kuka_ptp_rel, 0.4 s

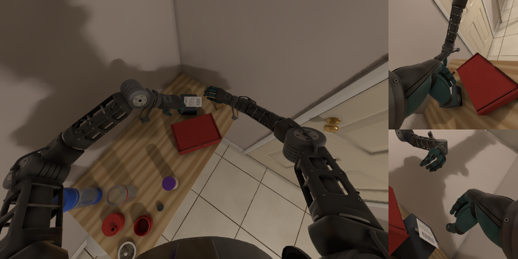R joints 61 27 -102 41 34 62 32, 675 -113 978, 48 73 -48, 6 52 85, 26, tips 15 26 125, 21 67 126, 4 67 126, -12 68 121. L joints 58 40 -63 103 76 -63 -24, 526 66 1066, 11 2 -99, -24 97 -1, 30, tips 15 -24 124, 21 -69 125, 4 -70 125, -13 -70 121. Torso joints 547. Base. Camera 217 -4 1606, 38 -3 -93, -7 -100 0

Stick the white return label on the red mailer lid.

R: PTP_REL {A1 0.04, A2 0.00, A3 -0.14, A4 0.01, A5 0.14, A6 0.03, A7 -0.05}
R: GRIP(25.9)
L: PTP_REL {A1 0.20, A2 0.08, A3 -0.32, A4 -0.02, A5 0.12, A6 0.22, A7 0.03}
L: GRIP(30.4)
SET_torso({t1 -35.7})
